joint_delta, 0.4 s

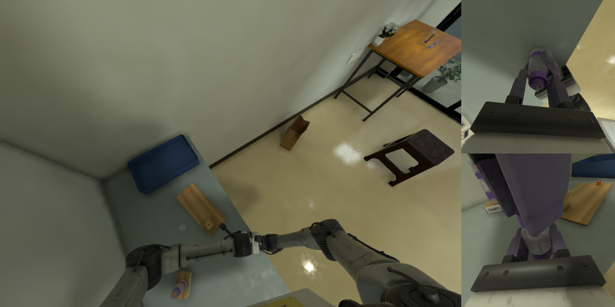R joints 15 21 -108 53 -143 -57 -10, 174 -41 53, 26 96 -9, 97 -26 0, 38. L joints 24 10 -99 92 23 -79 -59, 173 -44 111, 0 0 -100, 43 -90 0, 39. Torso joints 658. Base. Camera 220 -14 986, 43 -10 -90, -23 -97 0

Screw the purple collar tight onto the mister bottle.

R500500500500500500500463 L373501659498396452885500 B500500500
